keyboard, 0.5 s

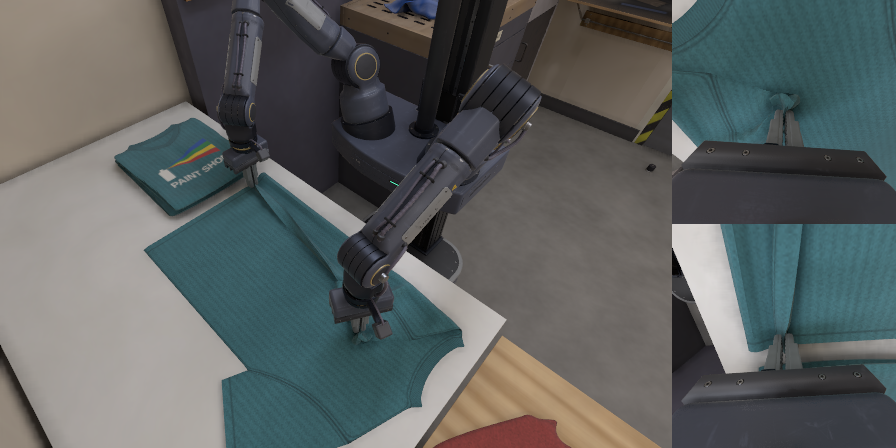R -229 729 798, 0 100 1, -68 0 -73, 4. L 48 727 368, 0 100 0, -97 0 -25, 3. Base. Camera 756, 0 75 66, 100 0 0

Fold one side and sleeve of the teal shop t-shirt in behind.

R> d4 r14 w3 x4 L> d10 r48 w8 q3 x3
